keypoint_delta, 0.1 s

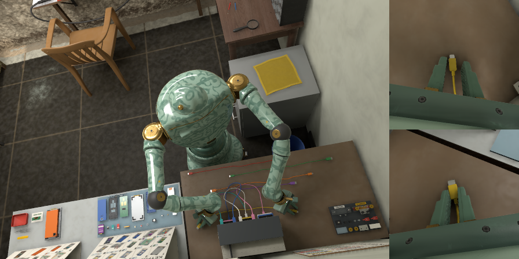R -259 1561 94, -45 77 -46, -72 -1 69, 14. L 228 1556 157, 55 76 -35, -53 -1 -85, 25. Base. Camera 1577, -17 91 38, 98 18 0

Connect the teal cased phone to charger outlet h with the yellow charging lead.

R499502499491501510511501491 L501507500498501499499501499 B500500500
